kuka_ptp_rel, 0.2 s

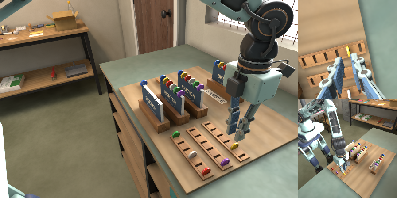R joints -7 61 -45 77 45 61 -35, 595 -191 86, -1 1 -100, -19 -98 0, 17. Torso joints 433. Base. Camera 212 -377 457, 45 70 -56, 81 -58 -7

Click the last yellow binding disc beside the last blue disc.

PTP_REL {A1 0.82, A2 2.25, A3 -0.16, A4 -1.75, A5 1.44, A6 -0.02, A7 -0.53}
